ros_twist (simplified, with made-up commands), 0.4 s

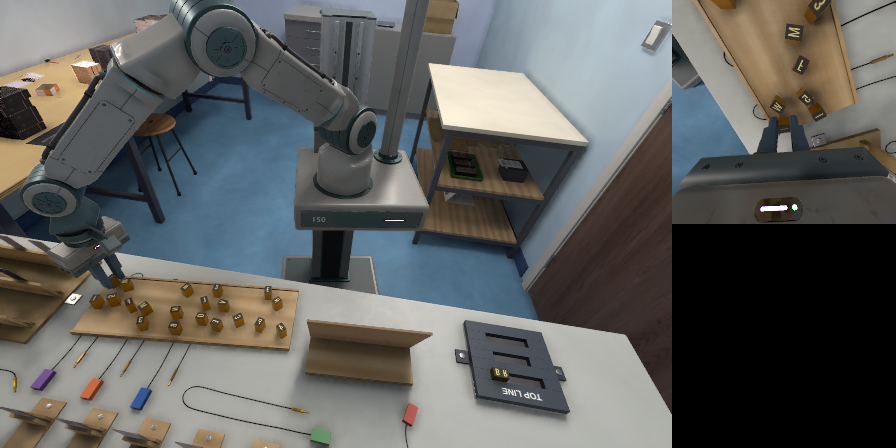R 356 -493 835, 0 0 -100, 89 -45 0, 16. Base. Camera 793 -91 1381, -74 8 -66, 6 100 6

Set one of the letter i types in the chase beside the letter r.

twist: {linear: {x: 0.001, y: 0.002, z: 0.063}, angular: {x: 0.00, y: 0.00, z: 0.00}}
gripper: {position: 0.000}
cmd_vel: {linear: {x: 0.000, y: 0.000}, angular: {z: 0.000}}
